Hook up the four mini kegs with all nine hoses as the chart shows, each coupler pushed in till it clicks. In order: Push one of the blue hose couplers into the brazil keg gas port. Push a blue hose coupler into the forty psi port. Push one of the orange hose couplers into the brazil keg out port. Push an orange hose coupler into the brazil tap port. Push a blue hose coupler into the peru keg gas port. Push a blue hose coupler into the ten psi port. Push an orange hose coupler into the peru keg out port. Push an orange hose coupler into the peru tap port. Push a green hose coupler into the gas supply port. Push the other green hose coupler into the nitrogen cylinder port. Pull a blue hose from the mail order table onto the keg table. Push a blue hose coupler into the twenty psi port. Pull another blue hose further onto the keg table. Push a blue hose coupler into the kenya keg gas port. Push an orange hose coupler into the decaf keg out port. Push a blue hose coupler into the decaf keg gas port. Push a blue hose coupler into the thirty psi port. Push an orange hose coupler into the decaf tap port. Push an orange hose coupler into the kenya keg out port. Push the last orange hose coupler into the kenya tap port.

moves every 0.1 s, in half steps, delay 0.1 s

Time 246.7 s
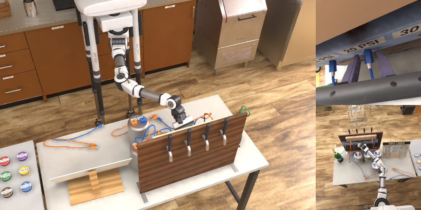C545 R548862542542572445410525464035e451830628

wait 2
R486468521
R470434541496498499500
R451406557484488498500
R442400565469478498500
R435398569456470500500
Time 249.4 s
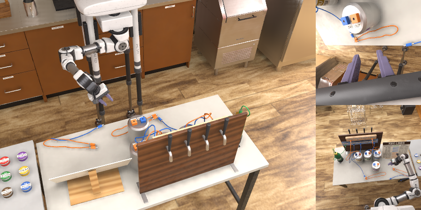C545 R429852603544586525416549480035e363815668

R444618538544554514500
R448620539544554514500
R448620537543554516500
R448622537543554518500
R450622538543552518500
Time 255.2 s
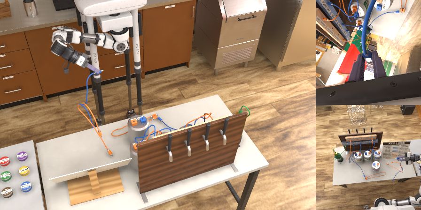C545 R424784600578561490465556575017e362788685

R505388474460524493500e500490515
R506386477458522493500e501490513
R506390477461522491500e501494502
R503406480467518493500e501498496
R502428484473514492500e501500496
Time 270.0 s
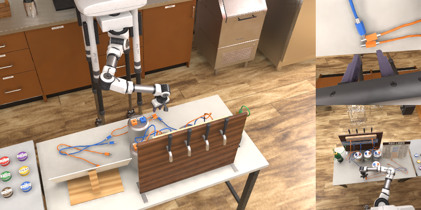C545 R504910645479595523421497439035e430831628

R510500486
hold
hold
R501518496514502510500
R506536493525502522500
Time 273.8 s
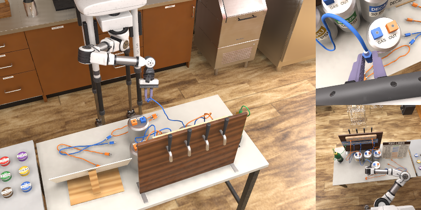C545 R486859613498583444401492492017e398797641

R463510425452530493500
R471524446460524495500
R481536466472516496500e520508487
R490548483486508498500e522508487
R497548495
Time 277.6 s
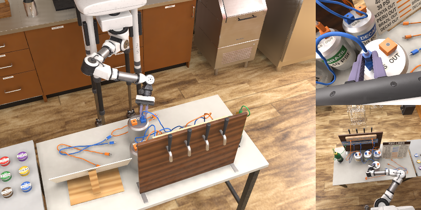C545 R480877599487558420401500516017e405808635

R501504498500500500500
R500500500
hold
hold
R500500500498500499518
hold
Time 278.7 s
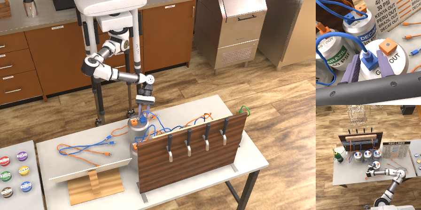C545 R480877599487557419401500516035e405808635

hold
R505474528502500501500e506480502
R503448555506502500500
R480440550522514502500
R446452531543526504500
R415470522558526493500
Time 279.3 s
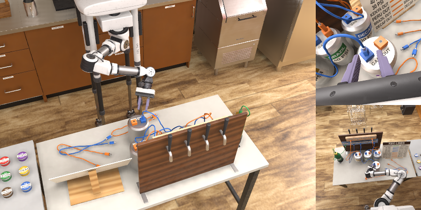C545 R476866608480569430403496524035e401802638

R395484527562522480500
R382494536559516467500
R381498542557514460500
R388510535552516454500
R400526522548522453500
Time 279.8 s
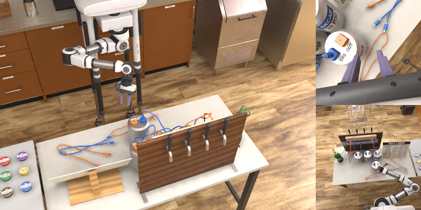C545 R448865617497597476408507539035e366812665

R415546499542532454500e440596589
R431564479539540457500e466596561
R449582459535548462500e489592532
R464592444532552467500
R477602433531554471500
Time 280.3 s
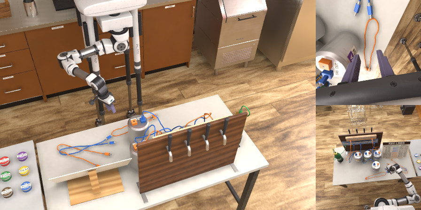C545 R432882610532595504435519573035e358836679

R483604427530554475500
R487604426529554477500
R488600430531550479500
R491584442528542483500
R494562455522530489500
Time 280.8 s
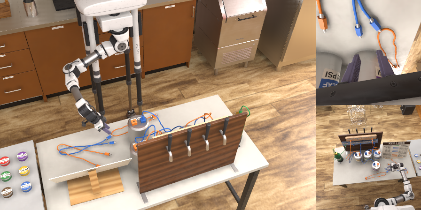C545 R428907592554584509477504597035e366852672

R497534474510516494500
R499512489502506499500
hold
hold
hold
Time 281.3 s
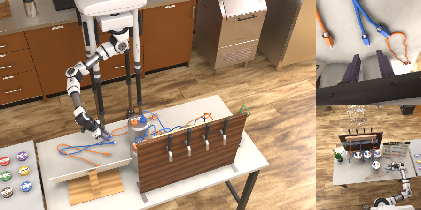C545 R427911589557582509484500599035e369855670

hold
R500498500
hold
R501498498
hold
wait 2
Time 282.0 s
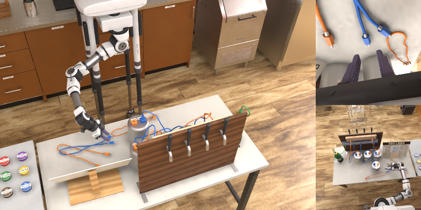C545 R428911589557582509484500599035e369854669

R506522502
R512544503501500498500
R514554502
R512548501e515530500
R510542503
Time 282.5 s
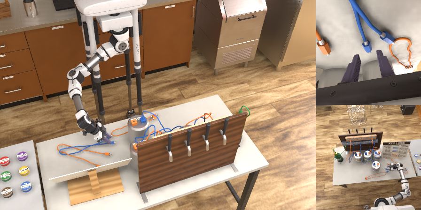C545 R430920589557581510484500599035e371859669

R508536502
R504522501
R502508501
hold
hold
R500500500500500500465
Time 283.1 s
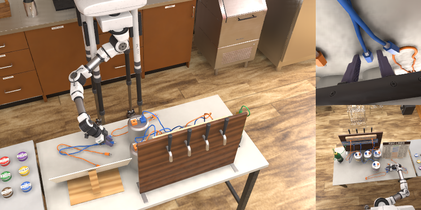C545 R431925589557581509484500599035e373862669

hold
hold
hold
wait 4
R500500500500500500518
hold
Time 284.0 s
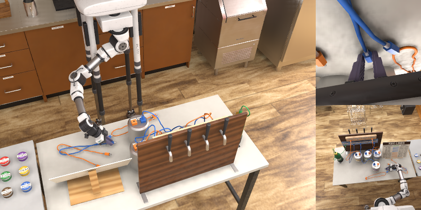C545 R431925589557581509484500599017e373862669

hold
hold
hold
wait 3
R498468493
R493438481502504499500
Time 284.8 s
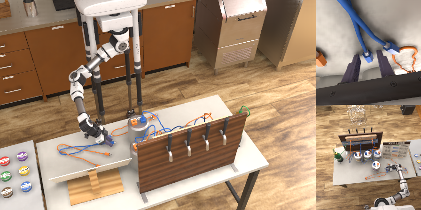C545 R431925589557581510484500599035e372861669

R477440448510512494500
R464462413517522492500
R454472390514532496500
R451474385505542504500
R449480384498546516500
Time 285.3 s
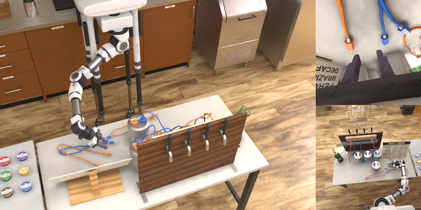C545 R423913570562579506502491600035e381852654

R452490389493546525500
R458498403493538525500
R467504426492530521500
R481504457494516513500
R492502485496506507500
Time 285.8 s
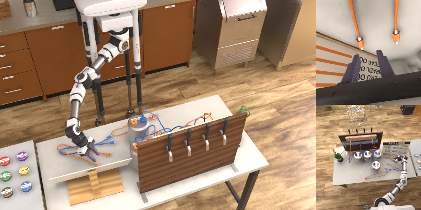C545 R413911548547587486533498594035e389846645

hold
hold
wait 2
R500502500
hold
hold
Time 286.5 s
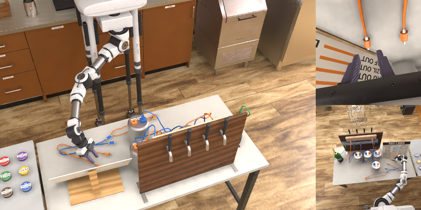C545 R412911546544588483536500593035e389845645

hold
R507522496496508491500
R514542494492514483500
R516552494493514481500
R514544496496510486500
R511542497498506493500
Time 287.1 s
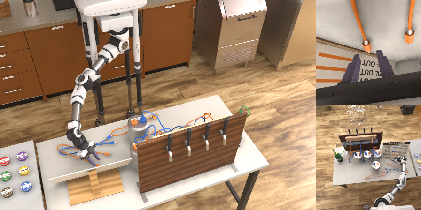C545 R415919545551582476543500590035e390853647

R507538496
R505524497
hold
hold
hold
hold
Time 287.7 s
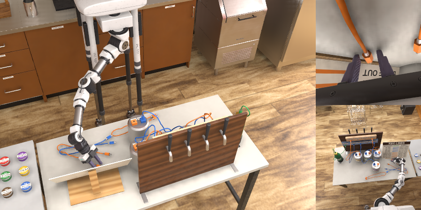C545 R416926544552581474544500590035e393855646

hold
R498500499
hold
hold
hold
R500500500500500500465
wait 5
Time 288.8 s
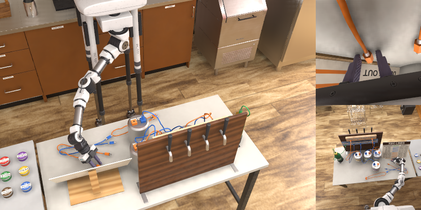C545 R416926544552581474544500590018e393855646

hold
hold
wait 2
R498462499498500499500
R496424501
R486396504493500502500
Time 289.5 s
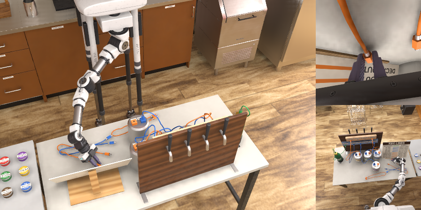C545 R416921544552581473545501589017e391855647

R483392508491500504500
R476388510486500506500
R475388510486500506500
R474388511486500506500
R474390511486500506500e460458532
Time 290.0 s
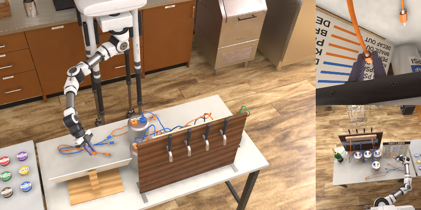C545 R410890547547580464545513588017e373840658

R474390511486500506500e464458532
R475390510486500506500e469454529
R475388508484502506500e472452527
R473388507484504506500e475456528
R473388507484504506500e478450527
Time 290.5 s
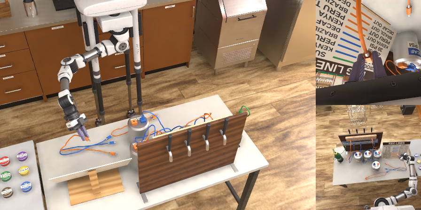C545 R404864549542578453545527585017e366831664

R475388508483504508500e480450526
R475388508483508508500
R476386506484508506500
R476386504482510505500
R477386502480510505500
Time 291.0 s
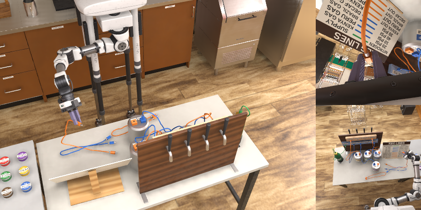C545 R397831551533571438548543576017e361816672

R477386502480512505500
R475386501480514505500
R477384502478514504500
R477384502478514504500
R477382500476514504500
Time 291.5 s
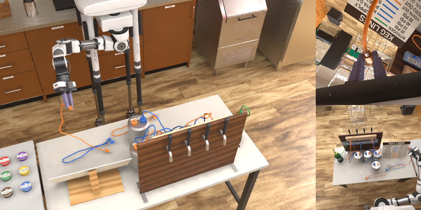C545 R391805551524561424554557562017e360805677

R477384500477516502500
R479384500475516501500
R477382500475514501500
R477384500475512501500
R479390500477512500500
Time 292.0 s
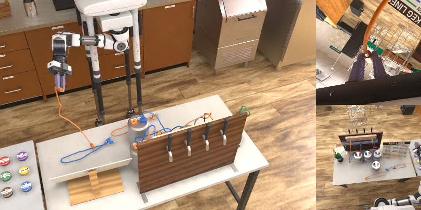C545 R385771551511541410560570539017e362792681

R483410501481512501500
R487432501484508500500
R492462500
hold
hold
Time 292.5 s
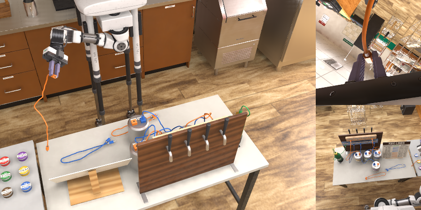C545 R382756551506531405562574528017e364787682

hold
hold
hold
hold
hold
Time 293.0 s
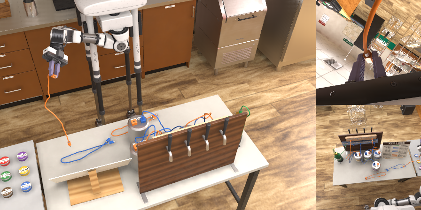C545 R382757551506531405562574528017e364787682

hold
hold
hold
hold
hold
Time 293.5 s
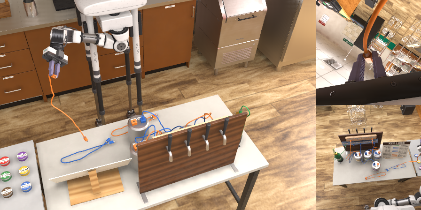C545 R382757551506531405562574528017e364787682

hold
hold
hold
hold
hold
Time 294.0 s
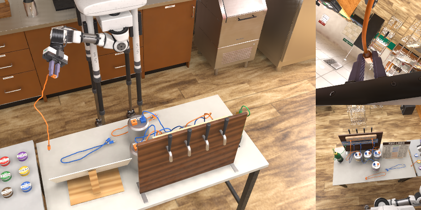C545 R382757551506531405562574528017e364787682

hold
hold
hold
hold
hold
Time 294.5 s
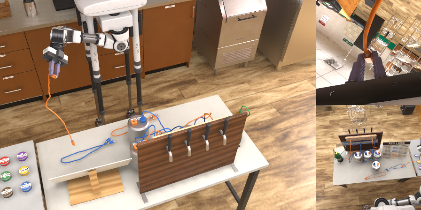C545 R382757551506531405562574528017e364787682

hold
hold
hold
hold
hold
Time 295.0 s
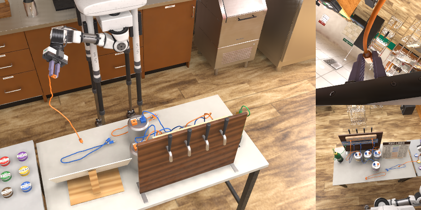C545 R382757551506531405562574528017e364787682

hold
hold
hold
hold
hold
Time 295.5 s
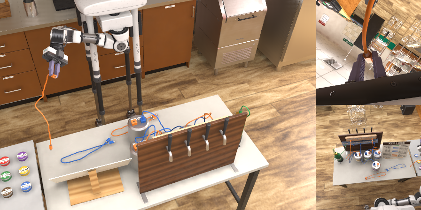C545 R382757551506531405562574528017e364787682

hold
hold
hold
hold
hold
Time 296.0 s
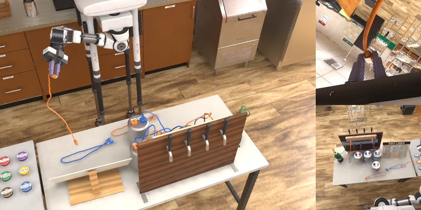C545 R382757551506531405562574528017e364787682

hold
hold
hold
hold
hold
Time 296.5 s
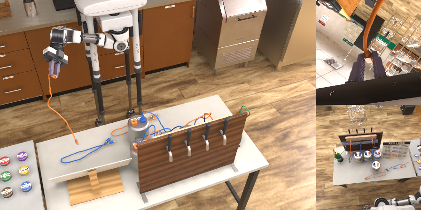C545 R382757551506531405562574528017e364787682

hold
hold
hold
hold
hold
